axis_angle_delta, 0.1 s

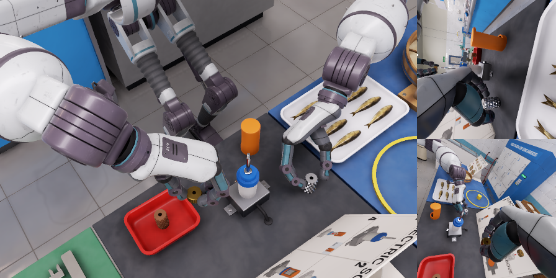R 770 -410 259, 0 0 -100, 58 82 0, 16, tips 22 39 153, 30 77 155, 6 73 154. L 799 -121 46, 65 -27 -71, 37 93 -1, 39, tips 22 -28 154, 30 -87 154, 6 -87 154. Camera 1086 -565 890, -50 31 -81, 60 80 -6

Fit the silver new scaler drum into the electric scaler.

right position: 0.0 0.0 0.0; gripper: 0.1; thumb: 0.0 1.2 -0.3; index: 0.0 -0.8 -0.2; middle: 0.0 -0.4 -0.1
left position: 0.0 0.0 -0.3; gripper: 3.0; thumb: 0.0 -0.5 0.0; index: 0.0 0.5 0.0; middle: 0.0 0.5 0.0
